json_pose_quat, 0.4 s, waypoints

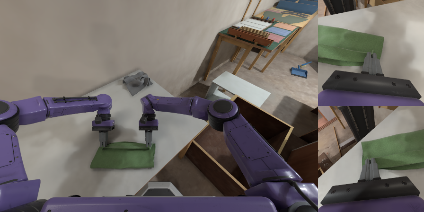R 349 51 834, -78 0 -63, 0 100 0, 4. L 348 281 834, -78 0 -62, 0 100 0, 3. Base. Head 0 52. Camera 125 0 1427, 62 0 -78, 0 -100 0
{"right": {"position": [0.349, 0.051, 0.834], "rotation": [0.433, -0.002, -0.901, 0.000], "gripper": 0.004}, "left": {"position": [0.348, 0.281, 0.834], "rotation": [0.434, -0.002, -0.901, 0.001], "gripper": 0.003}, "base": [0.000, 0.000, 0.000], "head": [-0.001, 0.901]}

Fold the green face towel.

{"right": {"position": [0.340, 0.053, 0.834], "rotation": [0.434, -0.001, -0.901, 0.001], "gripper": 0.001}, "left": {"position": [0.339, 0.279, 0.834], "rotation": [0.434, 0.000, -0.901, 0.001], "gripper": 0.001}, "head": [0.000, 0.901]}
